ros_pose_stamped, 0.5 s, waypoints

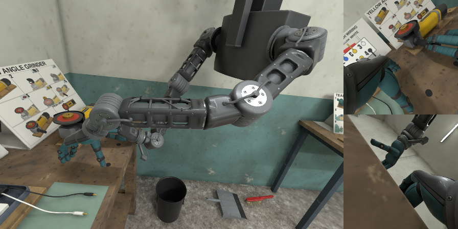R 664 -22 61, 90 -42 -10, 28 38 88, 18, tips 14 28 124, 23 60 125, 7 62 124, -10 43 56. L 722 113 53, 0 1 -100, -78 62 1, 96, tips 15 12 123, 21 -106 124, 4 -106 125, -13 -107 122. Base. Camera 679 575 427, -43 -80 -43, -90 43 10
right_pose: {position: {x: 0.6638, y: -0.0218, z: 0.0613}, orientation: {x: 0.514, y: 0.536, z: 0.214, w: 0.635}}
right_gripper: {position: 0.0181}
right_thumb: {thumb_x: 0.0145, thumb_y: 0.0279, thumb_z: 0.1244}
right_index: {index_x: 0.0233, index_y: 0.0598, index_z: 0.1247}
right_middle: {middle_x: 0.0070, middle_y: 0.0622, middle_z: 0.1241}
right_ring: {ring_x: -0.0099, ring_y: 0.0431, ring_z: 0.0557}
left_pose: {position: {x: 0.7216, y: 0.1129, z: 0.0532}, orientation: {x: -0.434, y: 0.901, z: 0.003, w: 0.000}}
left_gripper: {position: 0.0960}
left_thumb: {thumb_x: 0.0151, thumb_y: 0.0120, thumb_z: 0.1231}
left_index: {index_x: 0.0211, index_y: -0.1057, index_z: 0.1242}
left_middle: {middle_x: 0.0040, middle_y: -0.1062, middle_z: 0.1253}
left_ring: {ring_x: -0.0125, ring_y: -0.1069, ring_z: 0.1215}
base: {forward: 0.0000, left: 0.0000, turn_left: 0.000}

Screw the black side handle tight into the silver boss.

right_pose: {position: {x: 0.6626, y: -0.0248, z: 0.0584}, orientation: {x: 0.369, y: 0.651, z: 0.035, w: 0.663}}
right_gripper: {position: 0.0311}
right_thumb: {thumb_x: 0.0145, thumb_y: 0.0205, thumb_z: 0.1246}
right_index: {index_x: 0.0237, index_y: 0.0679, index_z: 0.1251}
right_middle: {middle_x: 0.0072, middle_y: 0.0706, middle_z: 0.1248}
right_ring: {ring_x: -0.0099, ring_y: 0.0421, ring_z: 0.0578}
left_pose: {position: {x: 0.7206, y: 0.1124, z: 0.0529}, orientation: {x: -0.434, y: 0.901, z: 0.003, w: 0.000}}
base: {forward: 0.0000, left: -0.0001, turn_left: 0.000}
